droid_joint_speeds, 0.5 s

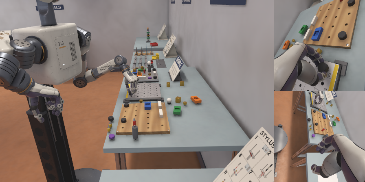R joints 62 113 -65 125 133 -67 -71, 295 -381 255, 0 1 -100, 26 97 1, 39, tips 15 20 124, 24 74 126, 6 74 125, -10 40 66, -22 39 59. L joints -24 14 31 133 51 -86 -38, 326 328 45, 2 -1 -100, -87 49 -2, 23, tips 15 -25 124, 23 -63 126, 6 -61 125, -10 -43 56, -22 -42 51. Torso joints 790. Base. Camera 792 -872 589, -31 87 -39, 95 31 -5

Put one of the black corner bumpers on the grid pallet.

[0.00, 0.00, 0.00, 0.00, 0.00, 0.00, 0.00, 0.59, 0.000, 0.000, 0.000, 0.000, 0.000, 0.000, 0.000, 0.000, 0.000, 0.000, 0.000, 0.000, 0.000, 0.000, 0.000, -0.01, -0.03, -0.02, -0.04, -0.03, 0.07, -0.04, 0.92, 0.000, 0.000, 0.000, 0.000, 0.000, 0.000, 0.000, 0.000, 0.000, 0.000, 0.000, 0.000, 0.000, 0.000, 0.000, 0.000, 0.000, 0.000, 0.000]
